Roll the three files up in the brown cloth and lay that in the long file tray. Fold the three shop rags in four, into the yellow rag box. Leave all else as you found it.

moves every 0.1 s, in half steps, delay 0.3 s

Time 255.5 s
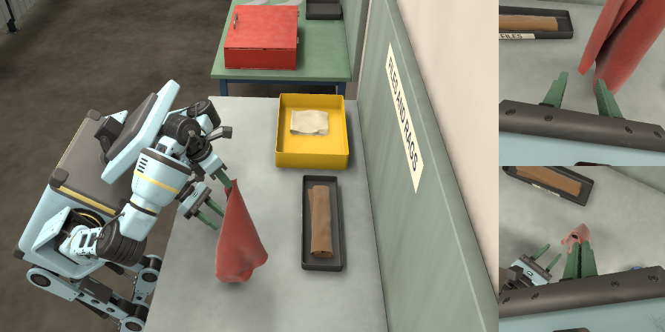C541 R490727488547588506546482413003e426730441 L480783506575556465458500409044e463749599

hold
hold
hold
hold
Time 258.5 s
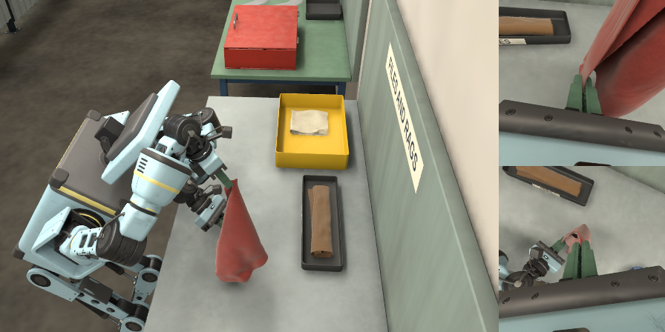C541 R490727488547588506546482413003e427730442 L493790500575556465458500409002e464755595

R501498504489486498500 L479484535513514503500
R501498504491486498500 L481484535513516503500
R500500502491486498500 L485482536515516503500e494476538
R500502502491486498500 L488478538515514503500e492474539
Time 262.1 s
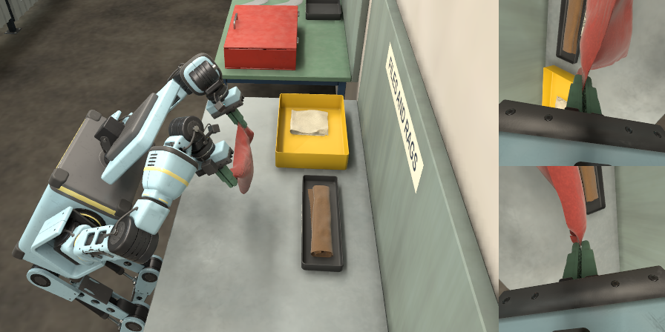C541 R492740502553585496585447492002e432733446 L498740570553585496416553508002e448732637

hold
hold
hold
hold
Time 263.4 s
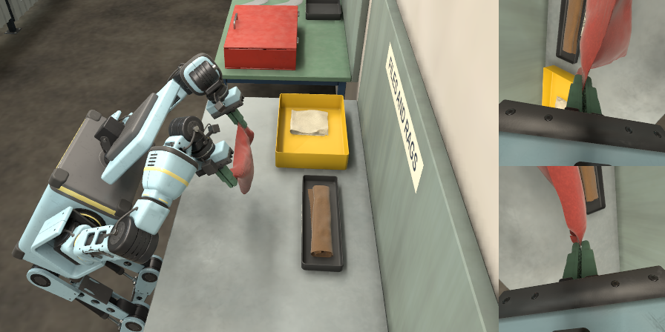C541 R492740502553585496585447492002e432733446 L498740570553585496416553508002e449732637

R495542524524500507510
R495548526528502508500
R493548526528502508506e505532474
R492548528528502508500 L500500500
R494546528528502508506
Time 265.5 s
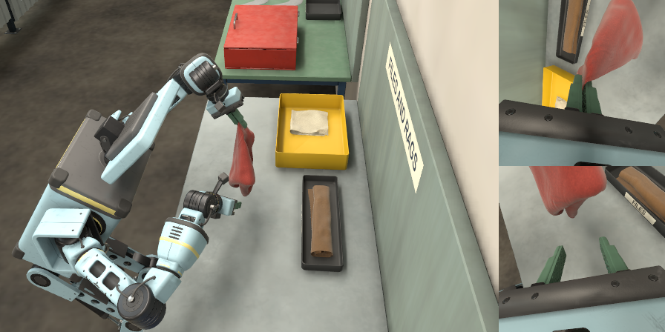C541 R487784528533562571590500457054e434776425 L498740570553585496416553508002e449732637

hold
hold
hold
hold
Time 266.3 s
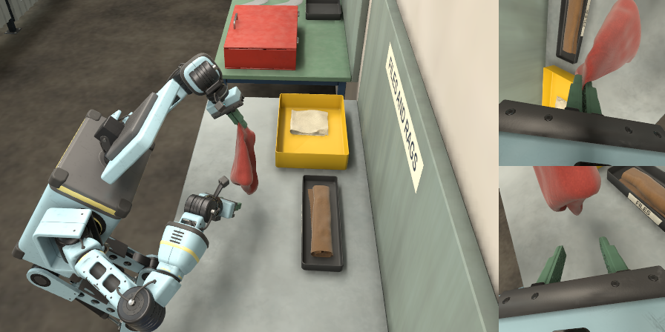C541 R487784528533561572591500458054e434776425 L498740570553585496416553508002e449732637

R505486495 L499498496480468502500
R505486495504498499500 L499498496480468502500
R503486495503496497500 L499500496482468502500
R503486495503496497500 L499500494482468502500
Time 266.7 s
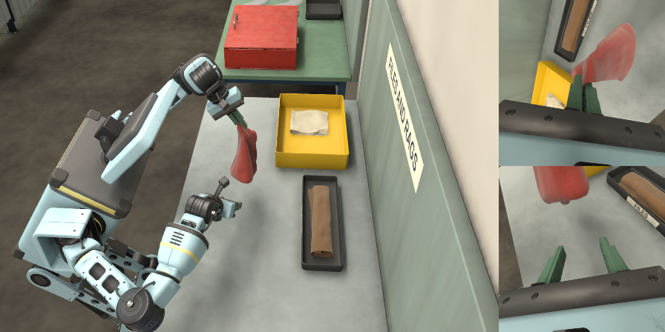C541 R488782527533559573591500459054e433776425 L498740570553585496416551485002e449732636

R505486497503498497500 L501500496480468502500
R505486497503498497500 L501500496480470502500e496494499
R503484497504496499497 L499498496482470502500
R503484497504496499500 L499498496482468502500
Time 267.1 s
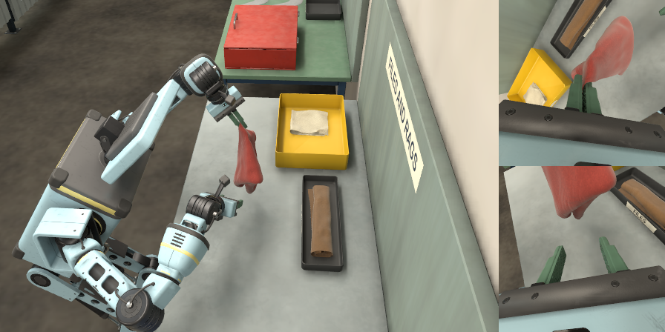C541 R489779526532557576592499461054e433777424 L498740569552585497422546458002e449732635

R504484499503498497500 L499500496480468502500
R504484501503498497500e497494497 L499500496480468502500
R504484499503498497500 L499498496482468502500
R504484499503496497500 L499498496482468502500
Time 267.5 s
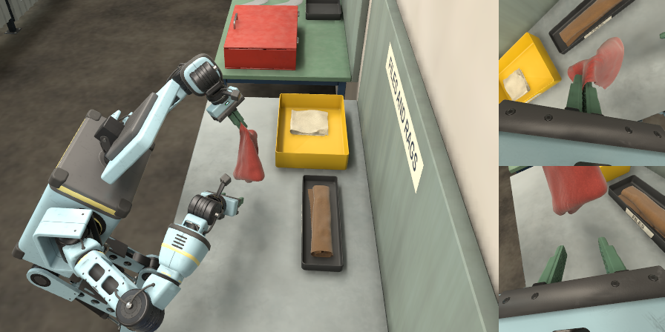C541 R490775525531554578593499464051e433777424 L498740568551586496434536434002e449731634

R504486499504496499500 L499500494482468502500
R504486499504498499500 L501500496482468502500
R504484499503498497500 L501500496482468502500
R502482502503496497500 L499500496480468502500e496494499
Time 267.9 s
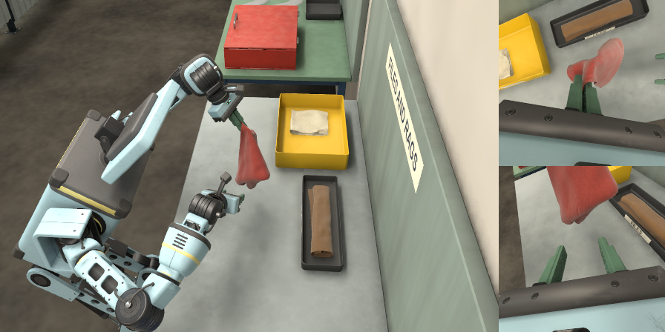C541 R490772525530552580594498466051e433776425 L498739567551586496453524415002e449730633

R502484502503496497500 L499500496480468502500
R504484501503498497500 L499498496480468500500
R504484499503498497497 L501500494482468502500
R504482501505496495497 L501500496482470502500
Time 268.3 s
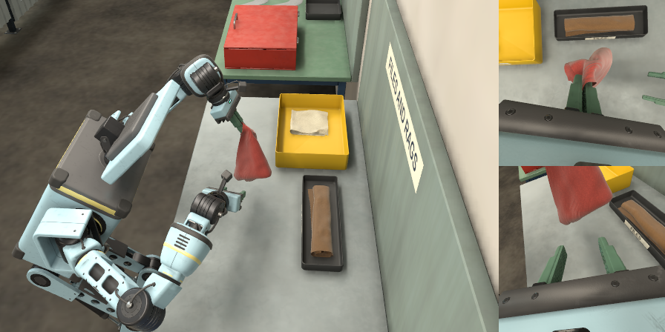C541 R491768525529549582595497468051e434776425 L498739566550587496475510404002e448730632

R504482501504494491500 L499500496482468502500
R505482503506494489500 L499500496482468502500
R503482503505494487500 L499500496484468501500
R503482503505494487500 L499500494484468501500
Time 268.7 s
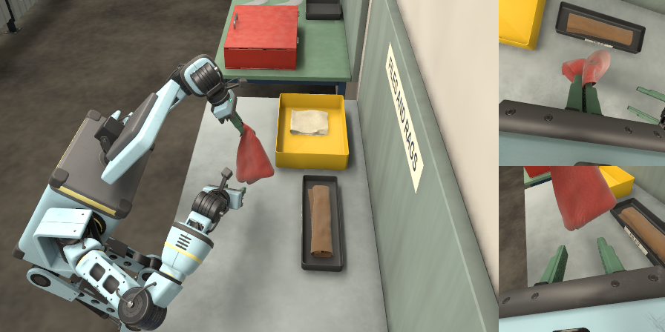C541 R492764526529545584595495470048e435776426 L498739565550587496498496400002e449729631

R503482505506494489500 L499500494482468502500e495490495
R503482505504494489500 L501500496482470502500
R504482507504494489500 L499498496482470502500
R504482507506494489500 L499500494482468502500
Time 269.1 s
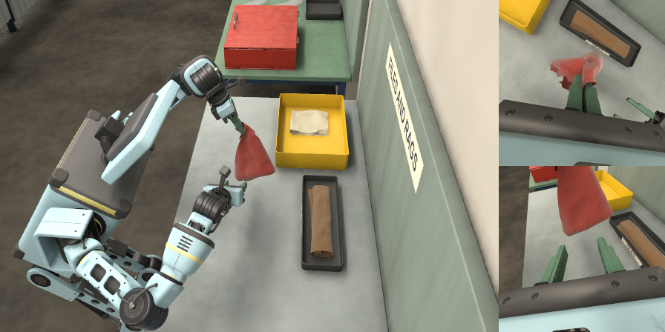C541 R493760526529539587596487474048e435778427 L497739564549587497523483404002e448728630

R504482507506494489500 L501500494484468501500
R504480507505494487500 L501500496484468501500
R502480510505492487497 L499500496482468502500
R502480510504492489500e506498507 L499500496482468502500
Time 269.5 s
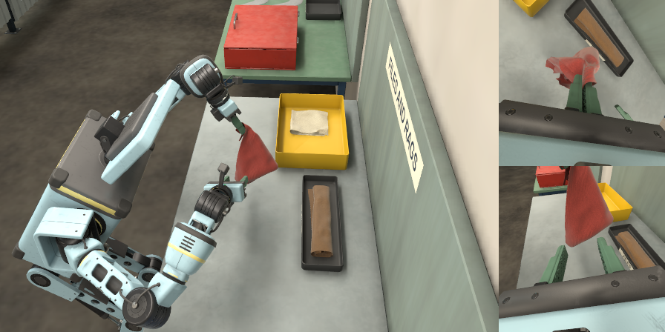C541 R494756528528534590595479478048e437779428 L497740563549587496545471416002e448728629

R504482509504494489500 L501500494484470501500
R502480510506494489500 L499500494484468501500
R503482512506494489500 L499500494482468502500
R505478511505494487500 L501498494482468502500
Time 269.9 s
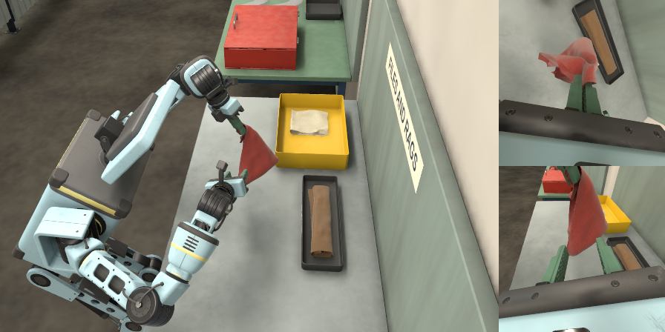C541 R494752530526528592594471482045e439779430 L497739562548588497564462434002e448727628

R503480512504494489500 L501500494482468502500e495494495
R503480512504494489500 L499500496482468502500
R503478512506494489500 L499498496482470502500
R501480514506494489500 L499500494484468501500
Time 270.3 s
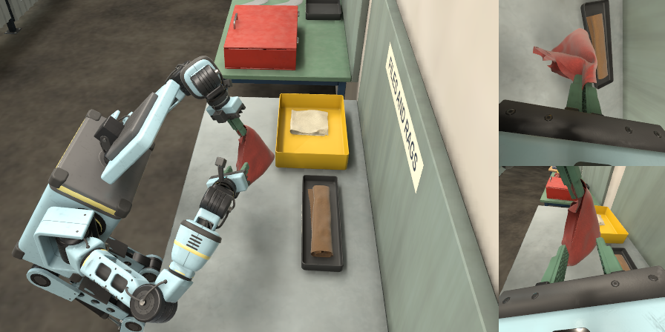C541 R495747532524522594592462486045e441780433 L497739560547588497579456457002e448727627

R503482512506494489500 L499502494484470501500
R502488508 L499500496490482502500
hold
R500500500
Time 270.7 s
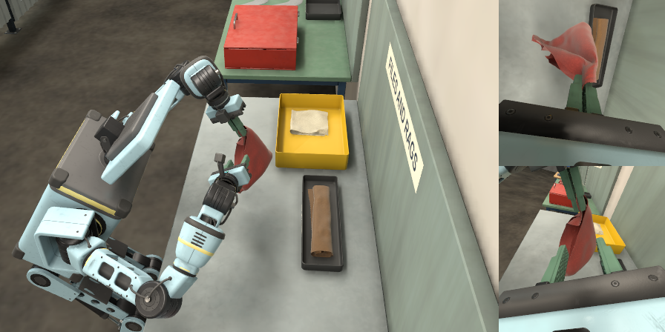C541 R496743535521517596589455488045e444781437 L497740559547588496587453483002e448726626

hold
hold
hold
hold
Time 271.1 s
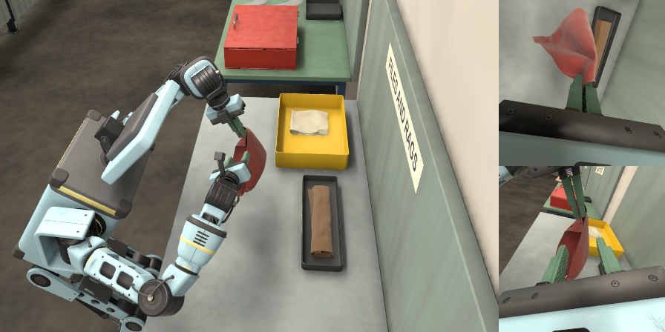C541 R496742535521516597588454489045e444781437 L497739559546588496588453489002e448726626

R500500500500500498500
hold
hold
hold
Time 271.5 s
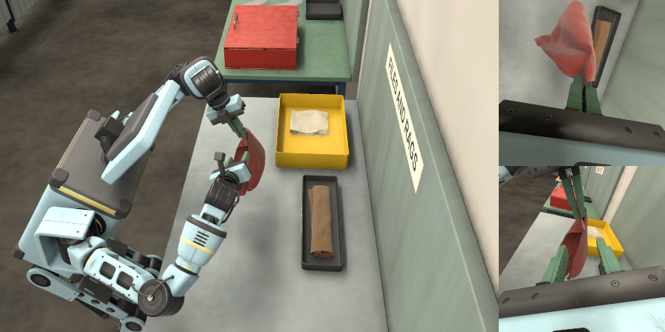C541 R496742535521516597588454489045e444781437 L497739559546588496588453489002e448726626

hold
hold
hold
hold
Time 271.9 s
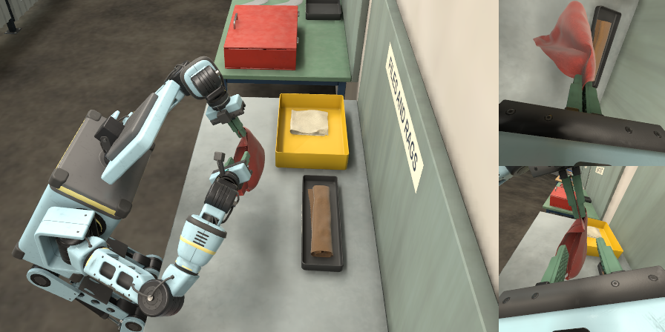C541 R496742535521516597587453489045e444781437 L497739559546588496588453489002e448726626

hold
hold
hold
hold
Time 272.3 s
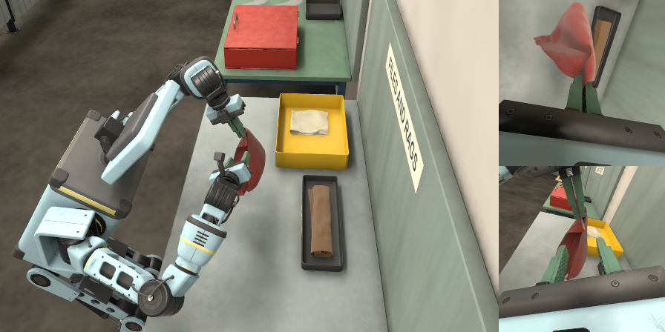C541 R496742535521516597587453489045e444781437 L497739559546588496588453489002e448726626

hold
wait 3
R500500502500500500492
R504500518
R508498535500500500491
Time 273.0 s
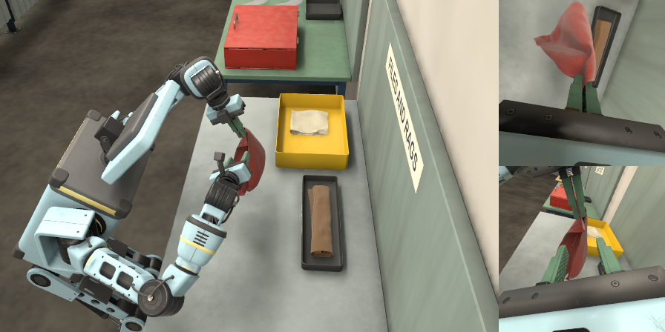C541 R496742535521516597587453489045e444781437 L497739559546588496588453489002e448726626

R509498543e513484522
R509498539500500500493e513484522
R505498534
R507500531
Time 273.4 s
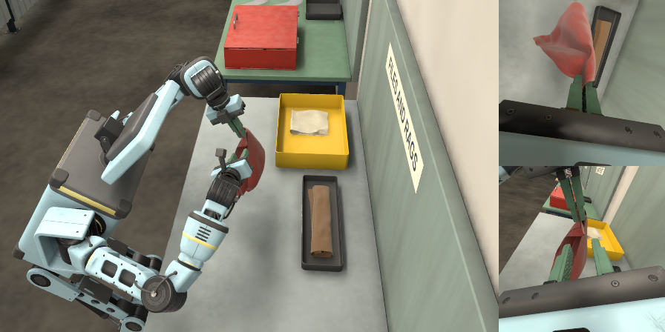C541 R497742542521516597588453489031e446779441 L497739559546588496588453489002e448726626

R506500529
R506502527
R506502525
R505502521500500500497
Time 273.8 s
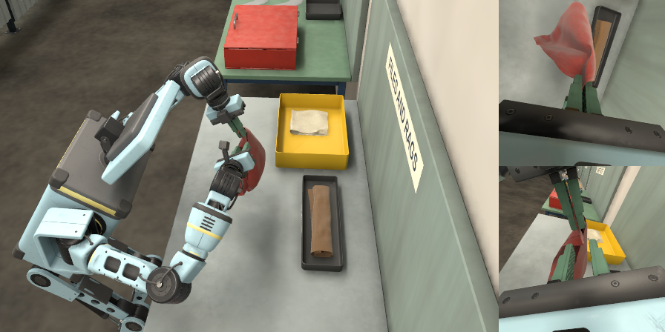C541 R499742549521516597588453489024e449778446 L497739559546588496588453489002e448726626

R504504520500500500497
R504506518
hold
R500502502
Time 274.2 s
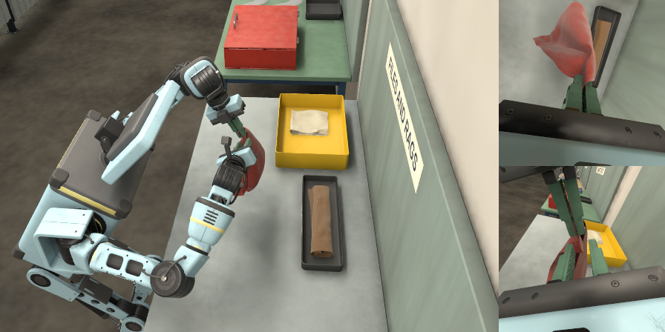C541 R500742554521516597588453489021e451777450 L497739559546588496588453489002e448726626

R500500500
hold
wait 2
R500500502500500500496
R501502504500500500490
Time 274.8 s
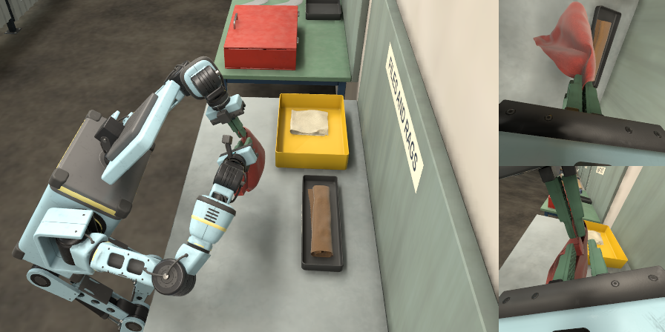C541 R500743555521516597588453489021e451778451 L497739559546588496588453489002e448726626

hold
hold
R500500500500500500497
hold
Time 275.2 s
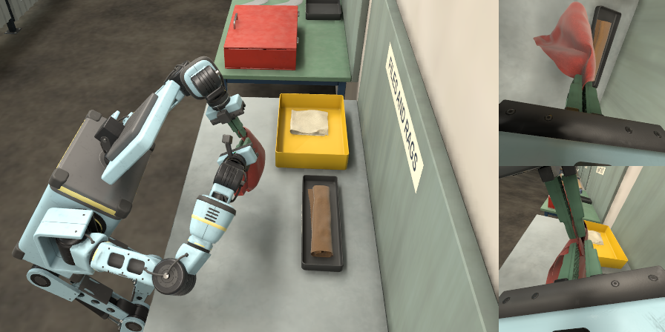C541 R500743556521516597588453489011e452778451 L497739559546588496588453489002e448726626

R500500500500500500495
hold
L500500500500500500500
hold
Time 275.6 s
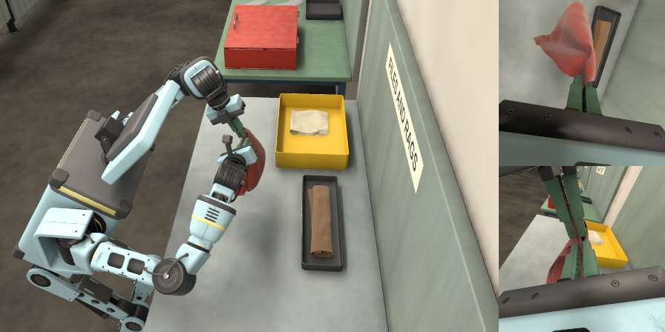C541 R500743556520516597588453489002e452778451 L497739559547588496588453489002e448726626

R502498500
hold
hold
hold
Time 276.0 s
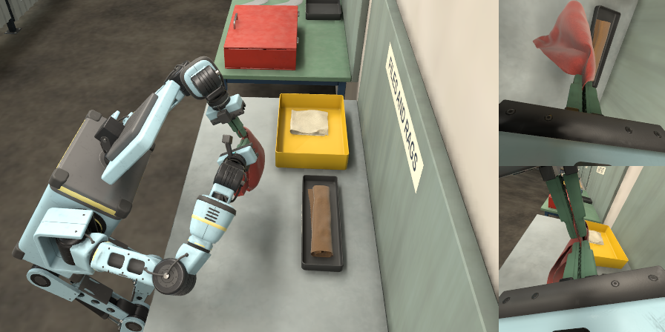C541 R500743556520516597588453489002e452778451 L497739559547588496587453489002e448726626

hold
hold
hold
hold
hold
